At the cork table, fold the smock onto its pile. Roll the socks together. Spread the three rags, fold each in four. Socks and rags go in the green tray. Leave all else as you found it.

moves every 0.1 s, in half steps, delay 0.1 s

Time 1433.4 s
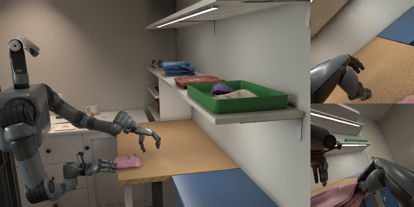C512 R440650579592526529539444427000t515539623i524550625m506552627r487548621e380635499 L487639610522598503403522486061t517492624i527415625m506415625r484414621e381610660

R498500500482492493500 L479470511501506480500t500516499i501487500m500483500r499487500
R498500500476490492500 L473470512504508476500t500512499i501492500r499490500
R500500500472488492500 L465472514504508472500i500496500r499493500
R500500502472488492500 L459480513502508470500i500497499
R500500502473488490500 L455488513502510470500
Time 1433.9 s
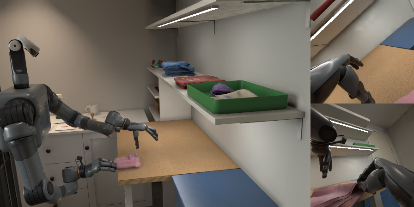C512 R440650580591527531541429443000t514539623i524550625m506552627r487548621e381634495 L481631613541591504409541493096t517510623i529398625m506395625r482397622e369610666

R500500502473488490500 L451496515500510468500
R500500502472488492500 L447500514500508468500
R500498502472488492500 L441502512500508470500e400514493
R498500502473488490500 L437502512500508472500e397512485
R498500502473488490500 L433504508499508478500e399508479
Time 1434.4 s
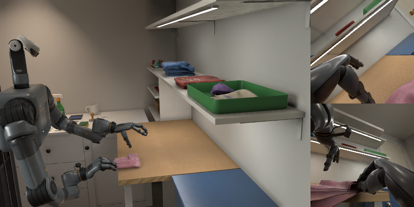C512 R440650581590528534539414468000t514540623i524550625m506552627r487548621e386631489 L468628616566576500424566500096t517511622i528400625m506395625r482395621e345614668

R500498502473488490500 L430508501501510484500e403502477
R500500502471488490500 L426514499501510490500
R500500504470488492500 L422522499498510494500
R500498504474488492500 L422532497498510496500e413476478
R500500502476488492500 L426546497500510500500e448446521
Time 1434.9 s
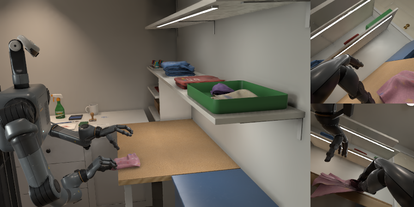C512 R439650581589529536533406494000t514540623i524550625m506552627r487548621e392627483 L450630617575566495435575506096t517511622i528400625m506395625r482395621e317614661

R500502502482492495500 L442560496498510500500e489440547
R502500502490496497500 L458572493498510500500
L477578484498508500500
L490578475500506500500
L504566474
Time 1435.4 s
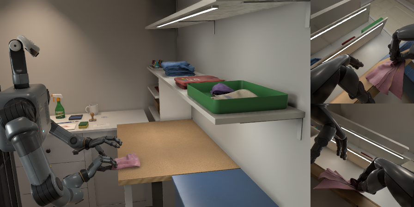C512 R439650582587531537529405512000t514540623i524549625m506552627r487548621e395624480 L434645615576564488437577511096t517511622i528400625m506395625r482395621e314603668

L514552475500502502500
L519534479
L519520485
L511510493
hold
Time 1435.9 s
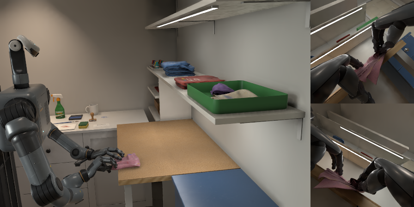C512 R439650582587531537529405512000t514540623i524549625m506552627r487548621e395625480 L438659608575564486437577512096t517511622i528400625m506395625r482395622e321612665

hold
L500500500
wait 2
L500500500498500500500
L500500502486500499500
L500502502474500498500
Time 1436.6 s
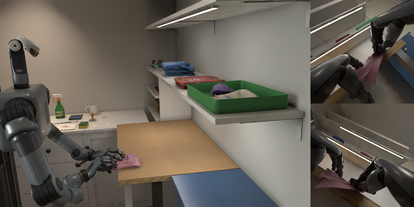C512 R439650582587531537529405512000t514540623i524549625m506552627r487548621e395625480 L438660608575565486437576512096t517511622i528400625m506395625r482395621e321612665

L500504502480500499500
L500504500
hold
hold
L500502500
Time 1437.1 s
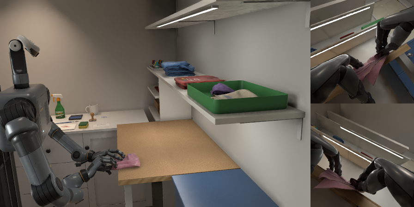C512 R439650582587531537529405512000t514540623i524549625m506552627r487548621e395625480 L438661608575562478437578502096t517511622i528400625m506395625r482395622e324611667

L500502500
hold
hold
hold
hold
L500502500
